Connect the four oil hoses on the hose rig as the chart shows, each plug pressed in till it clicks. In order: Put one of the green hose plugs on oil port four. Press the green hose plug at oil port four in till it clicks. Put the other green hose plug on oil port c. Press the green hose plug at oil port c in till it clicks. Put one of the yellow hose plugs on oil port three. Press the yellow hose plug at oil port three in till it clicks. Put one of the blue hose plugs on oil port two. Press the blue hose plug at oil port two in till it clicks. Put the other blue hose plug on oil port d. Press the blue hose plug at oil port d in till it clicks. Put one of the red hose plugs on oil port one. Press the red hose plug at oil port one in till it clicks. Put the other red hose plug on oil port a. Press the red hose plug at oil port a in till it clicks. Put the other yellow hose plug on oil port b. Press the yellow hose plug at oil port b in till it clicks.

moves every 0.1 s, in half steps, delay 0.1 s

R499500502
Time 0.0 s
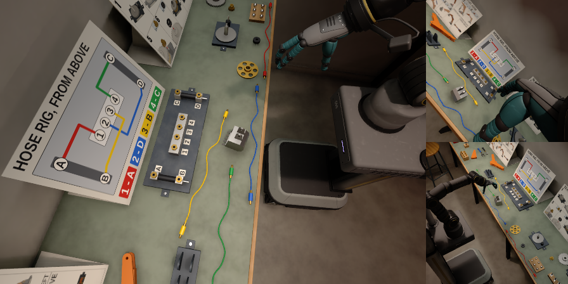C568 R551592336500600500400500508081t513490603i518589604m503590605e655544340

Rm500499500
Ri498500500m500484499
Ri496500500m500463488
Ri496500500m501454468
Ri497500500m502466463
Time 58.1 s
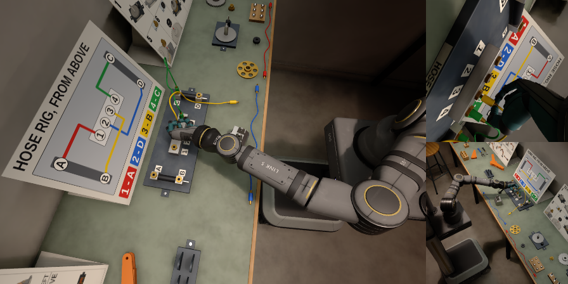C568 R474647331469535589405500467000t515531590i517545592m506536554e579607262

R499518504
R501520504
hold
hold
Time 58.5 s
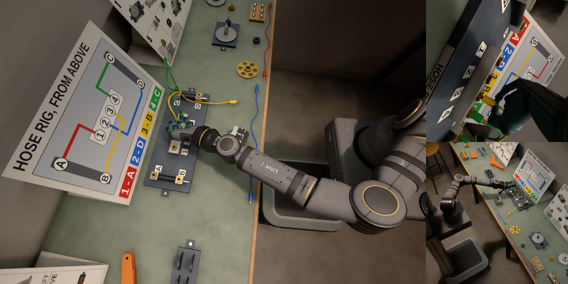C568 R474648331469535589405500467000t514531589i517545592m506537553e578608262

hold
R501508502t501504499i500494497
R501504502t500499500i499500498m500500503
R499500502t500492502i498509500m500500506
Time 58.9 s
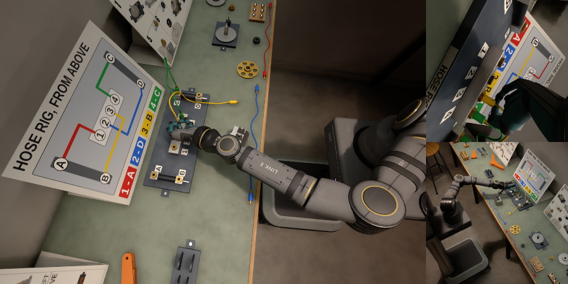C568 R474648331469535588405500467000t514531589i517545592m506537553e578608262

R499496502t500489502i499514500m499501506
R499492502t500490502i498514501m499500505
R500490500t500494500i498507500m500499504
R503488495t500498499
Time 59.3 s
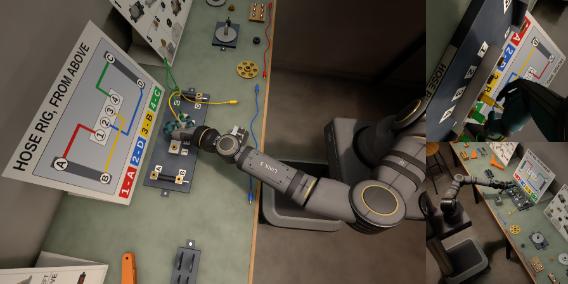C568 R474648331470535589405500467015t514520592i515559592m505537560e578607262

R505486488
R510478475498500501500i500499500
R515470463494500500500
R521460445484500502500
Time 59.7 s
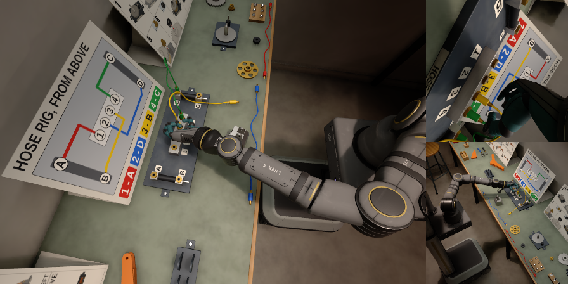C568 R475645328469535588405500467016t514519590i514560592m505536562e580605261

R527454435473502507500
R533452427456502514500
R538450422442502521500
R543452421428500527500
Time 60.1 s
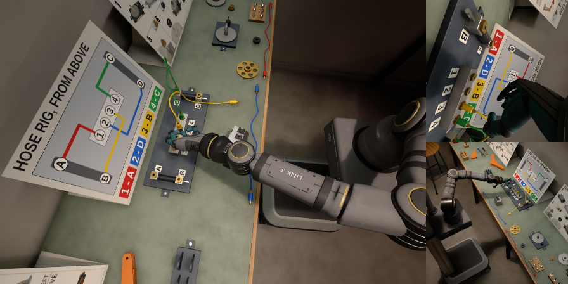C568 R480638317468549581406489469016t514519590i514559592m505536562e586593258

R547454420421496531500
R550458423419492529500e568406513
R556464428420490527500e564408525
R563472432424486518500e561404544
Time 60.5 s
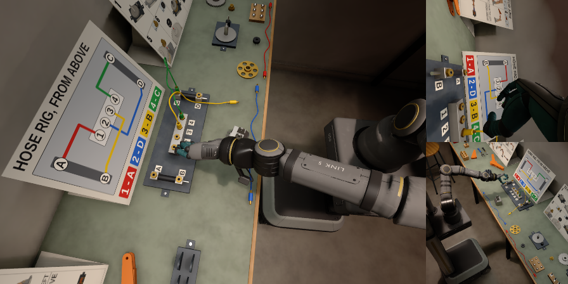C568 R488631302455574550411461478016t514519590i514559592m505536562e597576258

R570480436428484510500e554396566
R576488441433482497500e550392597
R579496444438482485500
R581508452443482471500
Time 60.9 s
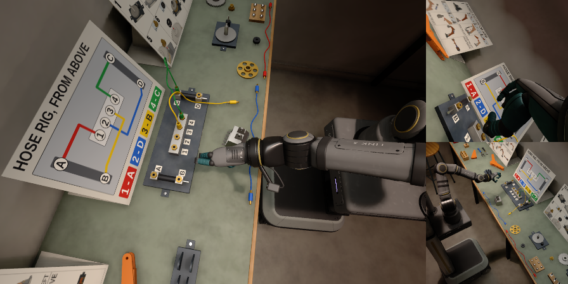C568 R500628289449585512414450489016t514519590i514559592m505536562e607559267

R581516462446484460500
R577528480449486453500
R573536495450490449500
R571550510450494451500
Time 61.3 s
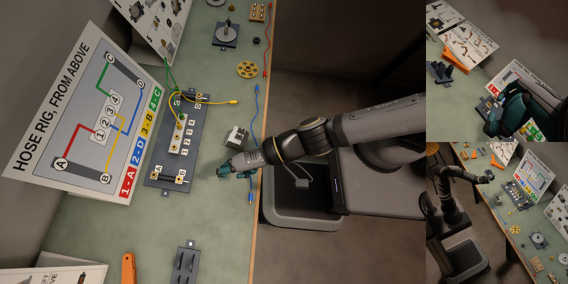C568 R515632282471593479405469494016t514519590i514559592m505536562e611545292

R571564519453498452500
R566578522456502458500e452516482
R555582521465502468500
R535576516474502480500
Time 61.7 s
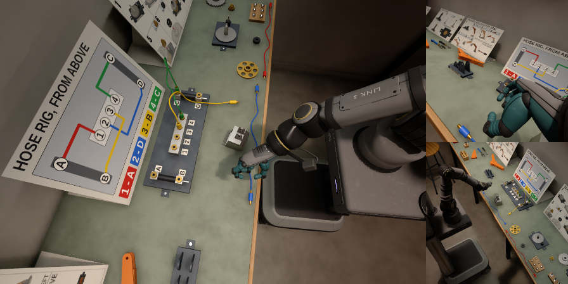C568 R527643284495589454400494499016t514519590i514559592m505536562e607545299

R521566511483502490500
R510550508
R505536505
R501518502
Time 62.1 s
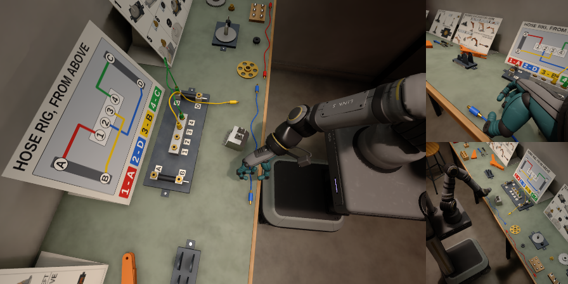C568 R532654285500584446400500500016t514519590i514559592m505536562e596550293

hold
hold
hold
R498504494
R498510484
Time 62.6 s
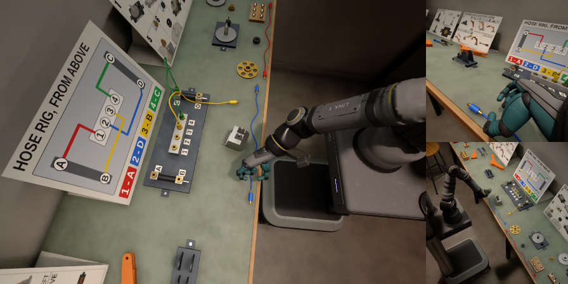C568 R532655285500584446400500500016t514519590i514559592m505536562e594552291

R498520468
R499526455
R500532452
R498532461
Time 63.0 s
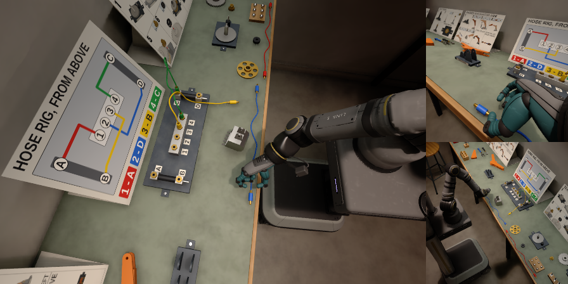C568 R531659279500584446400500500016t514519590i514559592m505536562e593554289

R500532475e481526468
R498530486
R498524494
R499516498
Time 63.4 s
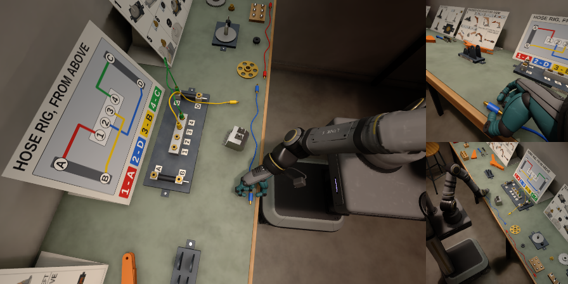C568 R531664275501584446400500500016t514519590i514559592m505536562e590558284

R500508500
hold
hold
hold
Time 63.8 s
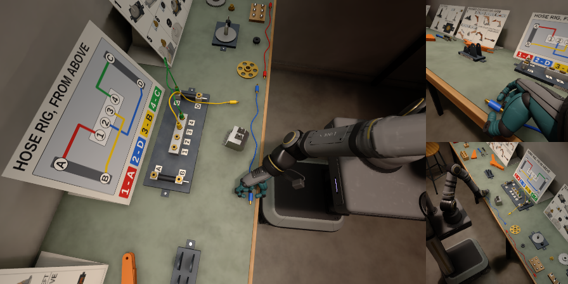C568 R531666274500584446400500500016t514519590i514559592m505536562e589559282

Rt501505500i501495500
hold
Rt500504500i500495500
Rt500502500i500495500
Ri501495500
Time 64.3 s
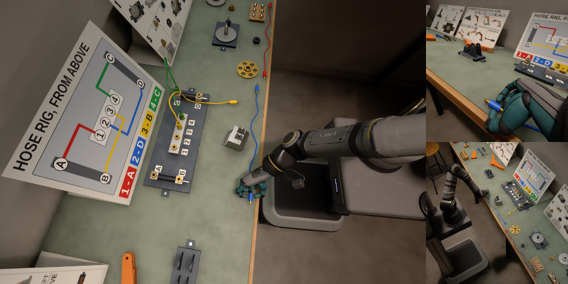C568 R531666274500584446400500500009t515524590i515554592m505536562e589559282

Rt500502500i501495500
Rt500503500i501495500
Rt500503500i500495500
Rt500501499i500498499
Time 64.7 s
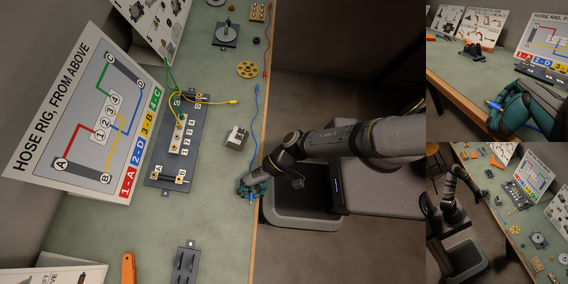C568 R531666274500584446400500500004t515526591i516549592m505536562e589559282

Rt500506497i501494496m500500498
Rt501510494i502491493m500500497
Rt501510495i502491494
Rt502512495i502489494m500500497
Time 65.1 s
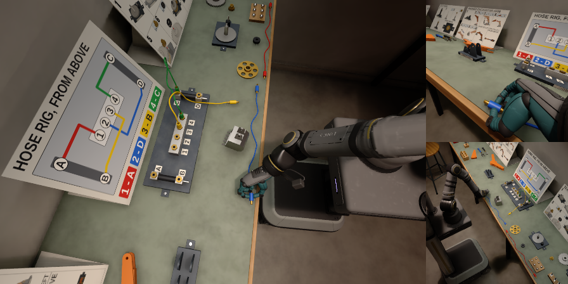C568 R531666274500584446400500500002t514527590i516547591m506536560e589559282

Rt502511496
Rm500500497
hold
hold
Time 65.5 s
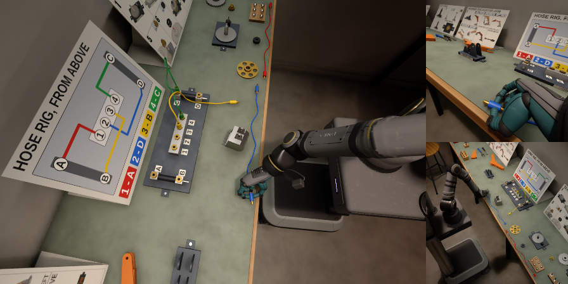C568 R531666274500584446400500500002t514527590i517547591m506537557e589559282

R501492502t502511495m500500498
R501484502
R501468502
R499454502504500501500m500501498
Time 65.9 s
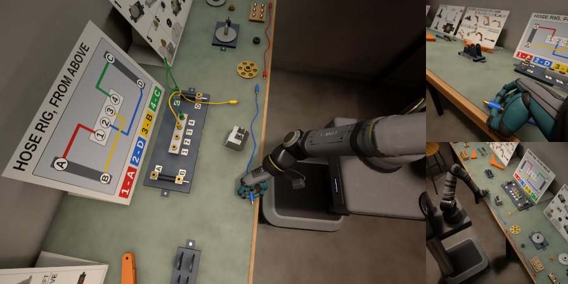C568 R531665274500584446400500500002t514527590i517547591m506537555e589559283

R498436507516498504500
R496420509530498505500
R496408516549496506500
R496404517564496506500
